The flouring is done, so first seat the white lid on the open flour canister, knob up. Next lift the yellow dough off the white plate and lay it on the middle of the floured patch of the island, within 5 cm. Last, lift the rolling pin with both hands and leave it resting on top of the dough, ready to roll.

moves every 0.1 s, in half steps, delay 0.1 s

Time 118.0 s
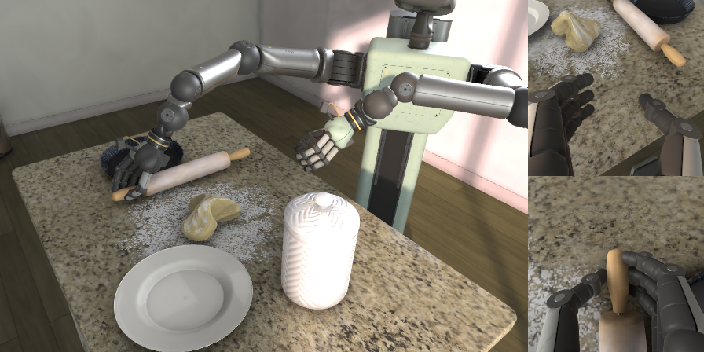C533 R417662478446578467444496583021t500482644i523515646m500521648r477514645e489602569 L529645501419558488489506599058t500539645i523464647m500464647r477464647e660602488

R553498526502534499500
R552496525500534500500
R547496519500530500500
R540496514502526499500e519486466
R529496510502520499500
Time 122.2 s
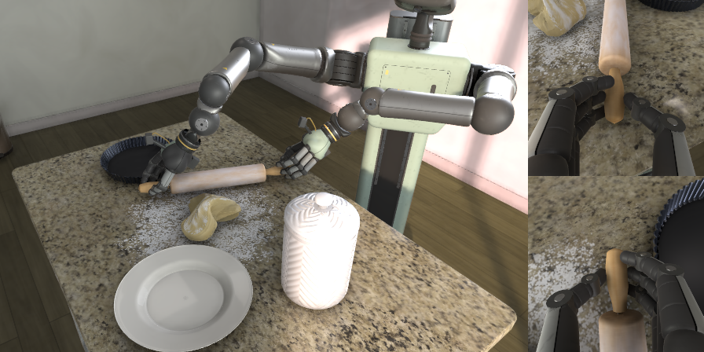C533 R432662485438578488476495597022t500481645i523514646m500520647r477513645e491598565 L518662512421558480479506598021t500518644i523489644m500480647r477485646e643610493

R504492502 L503494500t500486495
R503474500496502498500i500496499m500485494 L503476495496500501500m500514496
R500448497490504498500 L504452486492502499500
R501424494486506496500 L506426479487506497500
R500408490483508496500 L507410471483508496500t500488496m500513496
R498410473482508497500 L506414451482508497500t500486494m500514495r500508497
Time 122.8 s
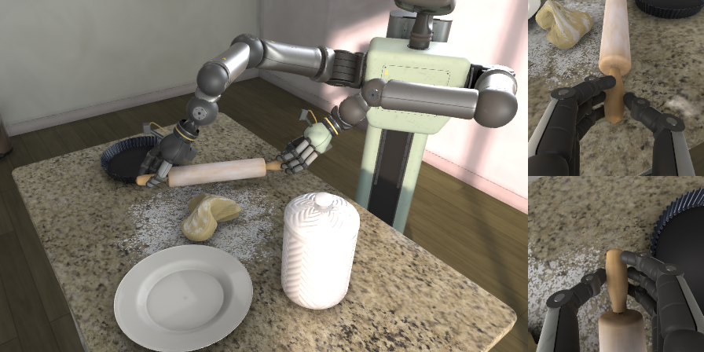C533 R431653484439578485478502598022t500481645i523514646m500520647r477513645e491595567 L518653509421557478481512598020t500518644i523491644m500480647r477484646e644603494

R496426454481510495500 L504428429482508497500
R496454433481510495500 L504456408483506496500i500501499m500515495e517472502
R496478423482508497500 L502478399483506496500e515460508
R495492431485506497500 L503490407483506496500e509454514
R494496443487506497500 L503490419485506497500e504460515
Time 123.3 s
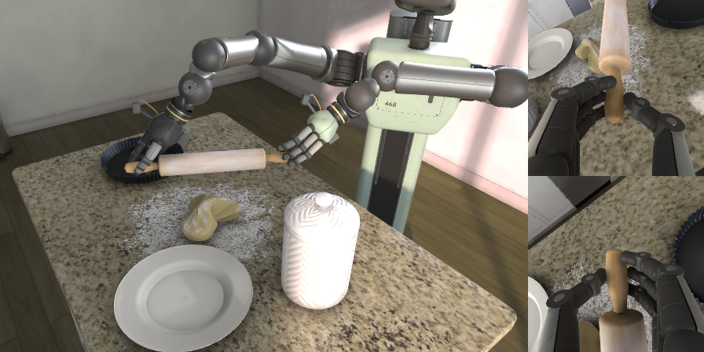C533 R430638467441577476487520597022t500481645i523514646m500520647r477513645e503592550 L518638486422556473489530595020t500518645i523492644m500480647r477485646e649588496

R496498454487506497500e582534398 L505494434487506497500e499472514
R501496463489506499500e578540412 L508498447490504498500e495480512
R504488471490504500500e546526452 L508500460493502501500e495488509
R503492485493502501500e511508488 L508500472494502499500e494494505
R503500503i500497499m500484494r500493497e498502501 L505498488e494498502
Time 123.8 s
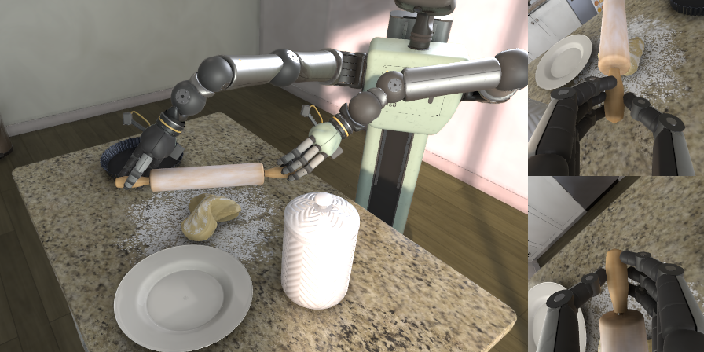C533 R429638454442576471491529595022t500481645i523514646m500520647r477513645e516596535 L517638470421555472494539592020t500518645i523492643m500480647r477485646e649583499

Re497506500
L507500502
hold
R505504509 L508504501
R502520509e503528487 L507522502e491504502
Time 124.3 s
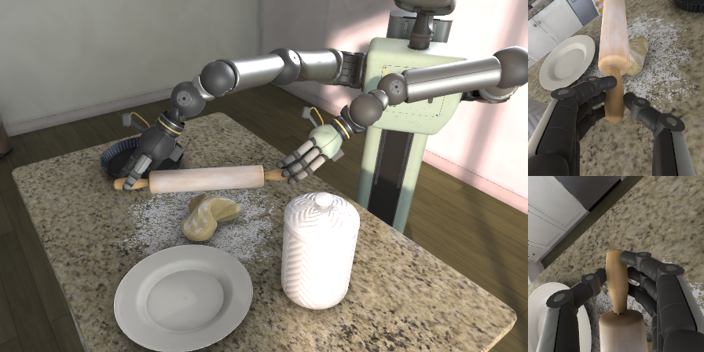C533 R429638454442575470491530595021t500481645i523514646m500520647r477513645e516596535 L517638469421555472495540592020t500518645i523492643m500480647r477485646e649583499

R499536511e503538485 L505538503e487500506
R500544513e501538489 L505544503e484502506
R501548517502502499500e488526502 L507542502e485506504
R503542519e467512522 L508540504e489514499
R504532515e459506532 L508538504
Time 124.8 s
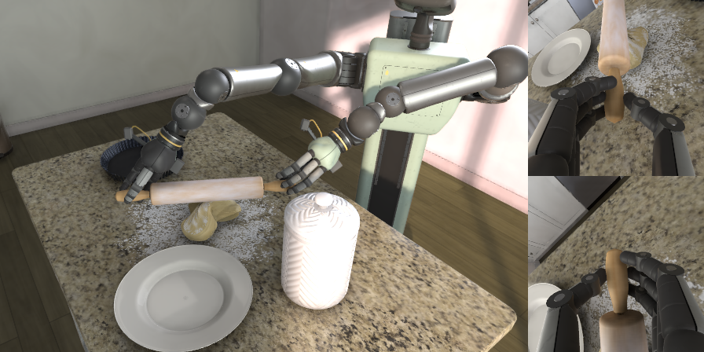C533 R429648453442576470491530595021t500481645i523514646m500520647r477513645e516603533 L517647469421555471494540592020t500518645i523492643m500480647r477485646e646582501

R503530513e469512523 L507538502
R502532509e486516511 L507536499
R501530507 L507532499
R502526509 L507530499
R502524509 L506528501
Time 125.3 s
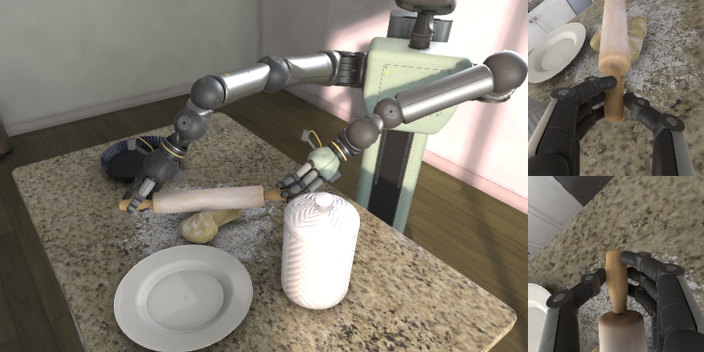C533 R429654454441575470491531595021t500481645i523514646m500520646r477512644e508604539 L517653469421554471494540591020t500517644i523492643m500479647r477485646e645586499

R499520508 L504526502
Lt500488495r500508497
hold
hold
hold
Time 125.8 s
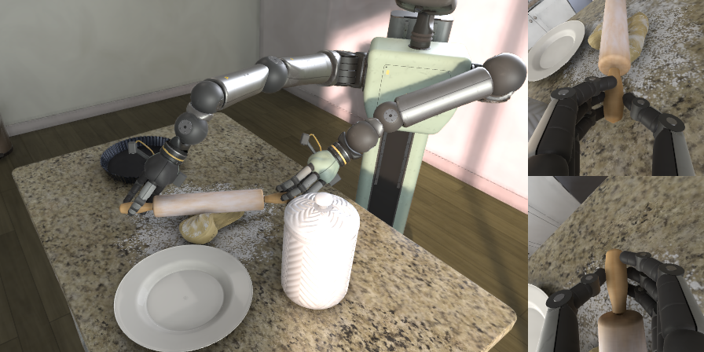C533 R429656454442575470491531595021t500480645i523514646m500519646r477512644e507604540 L517655469421554471494540591020t500517644i523492643m500479647r477485646e645587499

R501504507t500513496i500498500m500485494 L505506503
R501500507t500510497i500499500m500488495r500496498 L505500503t500491497m500513496r500506498
R501498507t500503499m500496499r500498499 L505500503t500497499m500504499r500502499
Rt500499500i500501500m500501500r500501500 Lt500501500m500499500r500499500
Li500499500
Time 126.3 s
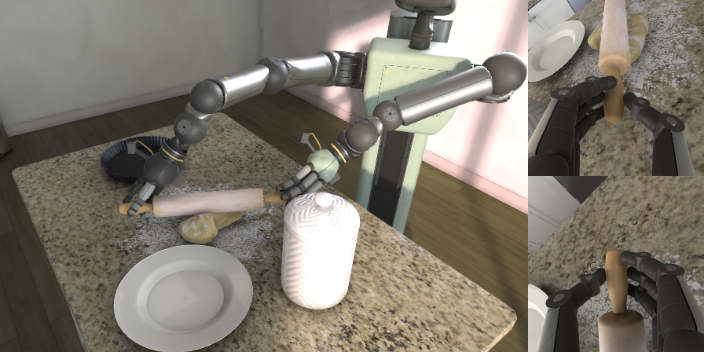C533 R429656454442576470491530595023t500479645i523514646m500520646r477513644e508604540 L517654469421555471494540592023t500518644i523492643m500478647r477484646e645586499

Rt500499500i500502500m500501500r500501500 Li500498500m500499500r500499500
Rm500501500r500501500 Lt500501500r500499500
Rt500497500i500504500m500503500r500503500 Lt500503500i500496501m500498500r500497500
Rt500493500i500511501m500506500r500509501 Lt500508500i500489501m500495499r500493500
Rt500489500i500515501m500509500r500513502 Lt500511500i500484502m500492499r500489500
